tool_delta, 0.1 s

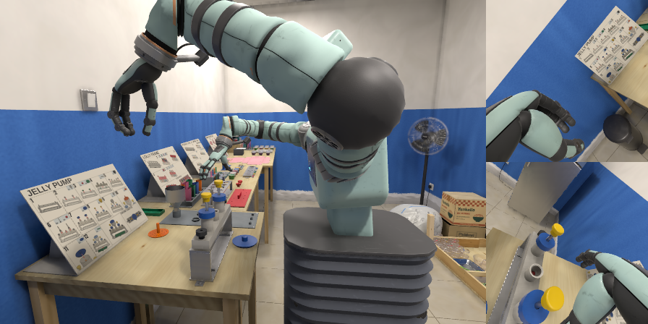R -94 219 901, 1 100 1, -62 2 -78, 81, tips 13 -31 89, 18 110 89, 3 110 91. L -182 21 445, -1 100 0, 97 1 -24, 20, tips 12 -23 104, 17 -56 106, 3 -55 105. Base. Camera 467, 0 18 98, 100 2 0

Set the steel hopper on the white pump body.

R483497496500500502500t500501501i500499501m500499501 L500500500500500500499t500500500m500499500
